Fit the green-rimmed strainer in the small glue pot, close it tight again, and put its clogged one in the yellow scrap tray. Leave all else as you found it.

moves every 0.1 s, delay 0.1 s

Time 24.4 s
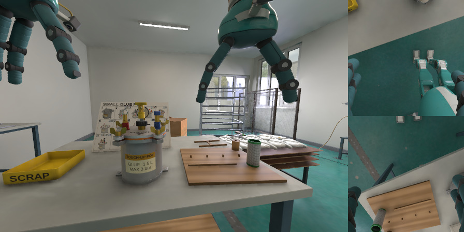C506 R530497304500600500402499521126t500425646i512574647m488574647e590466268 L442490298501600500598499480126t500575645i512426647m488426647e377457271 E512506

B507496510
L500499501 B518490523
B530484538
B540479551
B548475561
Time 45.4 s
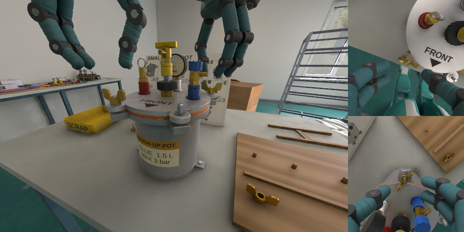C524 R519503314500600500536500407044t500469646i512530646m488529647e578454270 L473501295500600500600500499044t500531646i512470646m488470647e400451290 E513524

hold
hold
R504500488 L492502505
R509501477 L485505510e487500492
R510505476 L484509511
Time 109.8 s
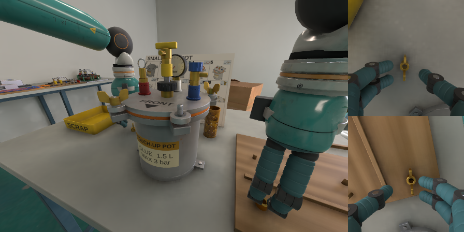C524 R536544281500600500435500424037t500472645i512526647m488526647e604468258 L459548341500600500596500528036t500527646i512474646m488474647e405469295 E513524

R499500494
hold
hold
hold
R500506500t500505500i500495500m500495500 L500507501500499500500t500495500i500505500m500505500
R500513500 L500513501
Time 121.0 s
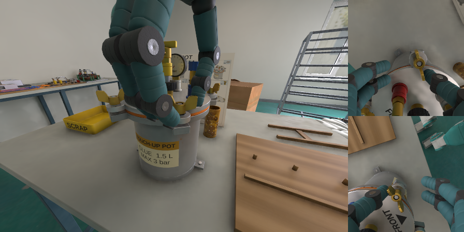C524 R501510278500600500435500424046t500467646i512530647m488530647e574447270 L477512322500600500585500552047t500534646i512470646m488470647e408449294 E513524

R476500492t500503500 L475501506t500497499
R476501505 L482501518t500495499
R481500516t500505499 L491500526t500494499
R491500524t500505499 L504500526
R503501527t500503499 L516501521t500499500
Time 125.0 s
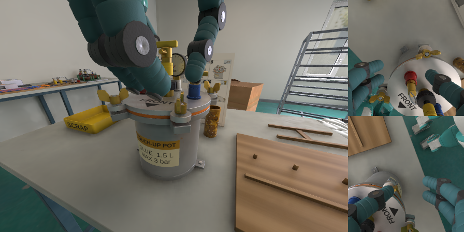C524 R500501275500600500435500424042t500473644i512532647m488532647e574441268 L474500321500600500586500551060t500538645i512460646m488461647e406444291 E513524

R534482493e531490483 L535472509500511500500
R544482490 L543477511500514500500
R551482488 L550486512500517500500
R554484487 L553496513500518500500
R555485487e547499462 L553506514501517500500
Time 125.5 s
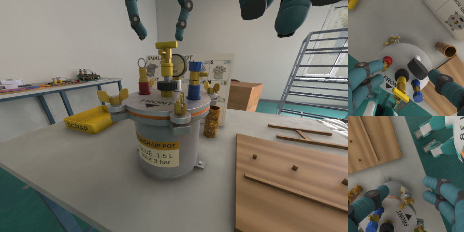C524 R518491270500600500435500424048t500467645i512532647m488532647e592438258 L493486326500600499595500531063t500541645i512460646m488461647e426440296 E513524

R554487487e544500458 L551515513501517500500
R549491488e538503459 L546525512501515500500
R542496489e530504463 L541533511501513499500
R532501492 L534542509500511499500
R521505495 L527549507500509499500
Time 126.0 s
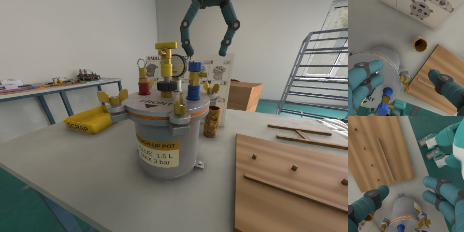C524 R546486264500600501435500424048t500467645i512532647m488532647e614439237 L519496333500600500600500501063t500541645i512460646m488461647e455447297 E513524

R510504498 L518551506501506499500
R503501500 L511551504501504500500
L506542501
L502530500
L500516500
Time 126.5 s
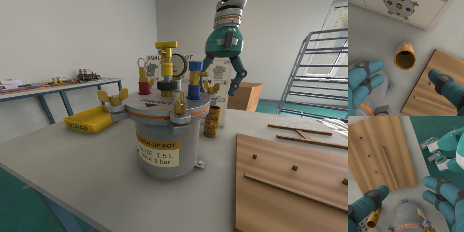C524 R552487262500600500435500424048t500467645i512532647m488532647e619440232 L528522335500600500600500490063t500541645i512460646m488461647e465461297 E513524

hold
hold
hold
L499505502t500495500i500505500m500505500
L499510503
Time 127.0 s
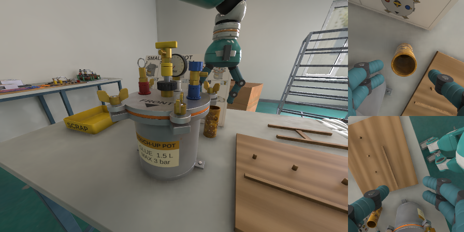C524 R552487262500600500435500424048t500467645i512532647m488532647e618440232 L528526335500600500600500491063t500541645i512460646m488461647e465463297 E513524

L500513502t500495500i500505500m500505500
L500513501t500495500i500505500m500505500
L500511500t500495500i500505500m500505500
L500508500t500495500i500505500m500505500
Lt500495500i500505500m500505500
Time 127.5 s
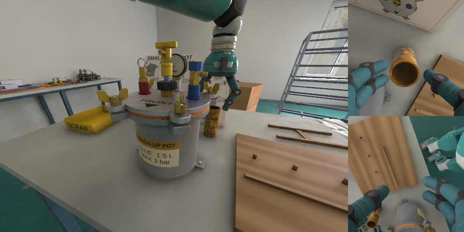C524 R552487262500600500435500424048t500467645i512532647m488532647e618440232 L528532336500600500600500490048t500533645i512468646m488468647e465467297 E513524

Lt500495500i500505500m500505500
Lt500495500i500505500m500505500
Lt500495500i500505500m500505500
Lt500500499i500505500m500501500
Lt500497499i500502499m500503499
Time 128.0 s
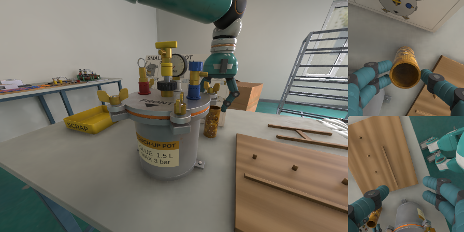C524 R552487262500600500435500424048t500467645i512532647m488532647e618440232 L528533336500600500600500491038t500528646i512473647m488473647e465467297 E513524

Lt500492498i500504499m500506499
L500499500t500487497i500506498m500508498
L500492500i500507498
L499484500i500508498m500509498
L496473500
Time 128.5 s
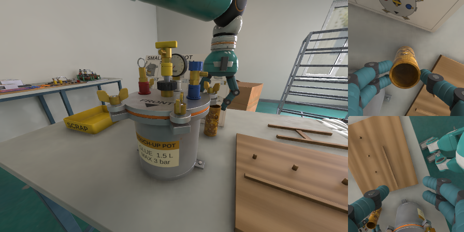C524 R552487262500600500435500424048t500467645i512532647m488532647e618440232 L528531336500600500600500491036t500527645i512474646m488473647e465466297 E513524

L492465501500499500500
L485462504500497500500t500489497
L476465506500495500500
L464470507499493500500
L454474509499491500500
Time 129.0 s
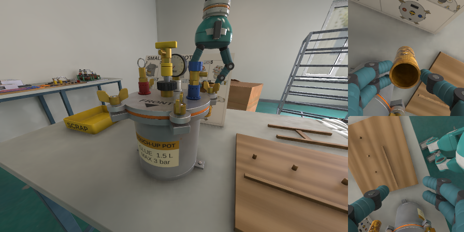C524 R552487262500600500435500424048t500467645i512532647m488532647e618440232 L520513338500600500600500496036t500527645i512474646m488473647e458457299 E513524

L446480512500489500500
L441486513500488500500
L439492513499487500500
L438497513499487500500
L438501514500487501500e454496492
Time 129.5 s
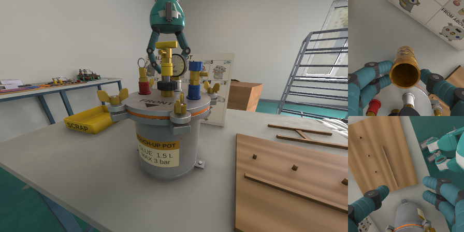C524 R552487262500600500435500424048t500467645i512532647m488532647e619440232 L489505344501600500598499518036t500527645i512474646m488473647e432451300 E513524

L439503514500487501500
L439504513500487500500
L439508513500487500500
L439510514500488500500
L440512514500488500500
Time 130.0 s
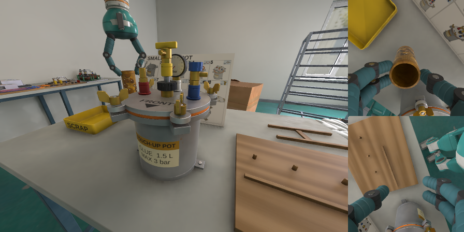C524 R552487262500600500435500424048t500467645i512532647m488532647e619440232 L456508350500600500591499541036t500527645i512474646m488473647e409452295 E513524

L440514513500487501500
L442515513500488501500
L448516512500489500500
L457517510500491500500
L470517507500494500500
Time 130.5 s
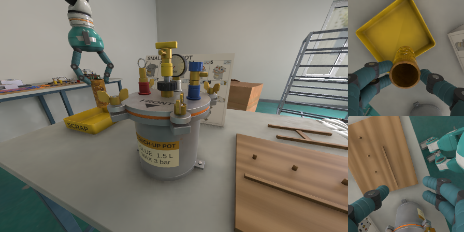C524 R552487262500600500435500424048t500467645i512532647m488532647e619440232 L425516356500600500580500560036t500527645i512474646m488473647e396456289 E513524

L481515504500496500500
L492509502
hold
L500500500
hold
L500501500
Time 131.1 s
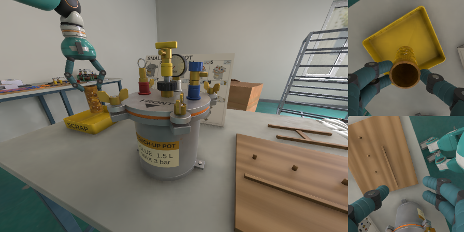C524 R552487262500600500435500424048t500467645i512532647m488532647e618440232 L418521358500600500577500563036t500527645i512474646m488473647e393459288 E513524

L501507500
L501515499
L500522499e500505501
L500523500
L500518501
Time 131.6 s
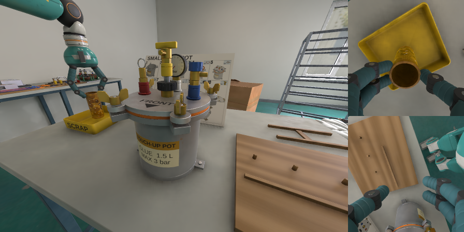C524 R552487262500600500435500424048t500467645i512532647m488532647e618440232 L418528358500600500577500563036t500527645i512474646m488473647e393461288 E513524

L500511500
L500504500
L500501500
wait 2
Lt500492498i500506499m500507498
L500500500500501500500t500497500i500502500m500502500
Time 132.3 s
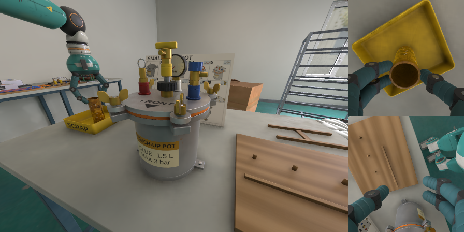C524 R552487262500600500435500424048t500467645i512532647m488532647e618440232 L418532358500600500577500563036t500527645i512474646m488473647e393463289 E513524

L500499500t500501500i500499500m500499500
L500498500t500502500i500498500m500498500
L500490500t500503500i500497500m500497500
L500481499t500504500i500496500m500496500
L500470496t500512500i500488500m500489500
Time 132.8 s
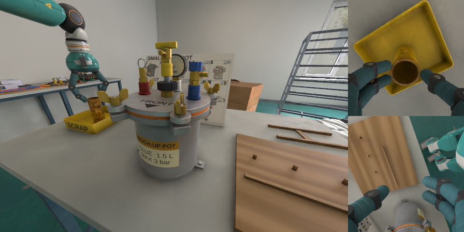C524 R552487262500600500435500424048t500467645i512532647m488532647e618440232 L418529358500600500578500563042t500530646i512471647m488471647e393462288 E513524

L501464492i500490500
L502462485i500492500
L502466479
L502474478
L502483481
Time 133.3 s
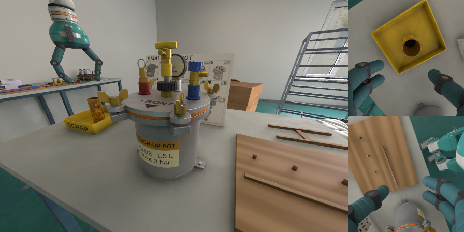C524 R552487262500600500435500424048t500467645i512532647m488532647e618441232 L419511351500600500578500563063t500541646i512461647m488461647e389454284 E513524

L501492488
hold
L500500500
hold
hold
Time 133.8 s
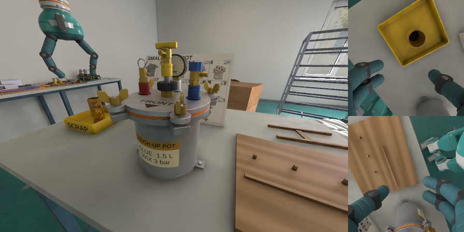C524 R552487262500600500435500424048t500467645i512532647m488532647e618441232 L420508346500600500578500563063t500541646i512461647m488461647e386452280 E513524

hold
hold
hold
hold
hold
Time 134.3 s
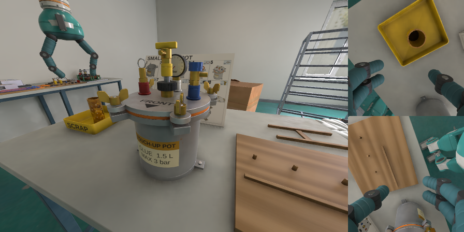C524 R552487262500600500435500424048t500467645i512532647m488532647e618440232 L420508346500600500578500563063t500541646i512461647m488461647e386452280 E513524

hold
hold
hold
hold
hold
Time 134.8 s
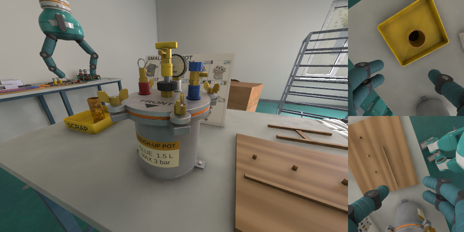C524 R552487262500600500435500424048t500467645i512532647m488532647e618440232 L420508346500600500578500563063t500541646i512461647m488461647e386452280 E513524

done
